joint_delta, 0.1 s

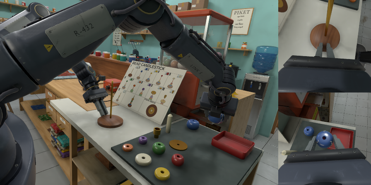R joints -3 57 -35 62 63 35 104, 749 -293 124, 66 23 -71, 32 -95 0, 55. L joints 21 48 12 99 23 32 -111, 506 130 34, 14 -63 -76, -98 -21 0, 13. Torso joints 559. Base. Camera 103 -543 355, 66 71 -26, 75 -66 9

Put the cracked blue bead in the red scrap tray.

R550561490408504500543495 L498508497499498492500500 B500500500
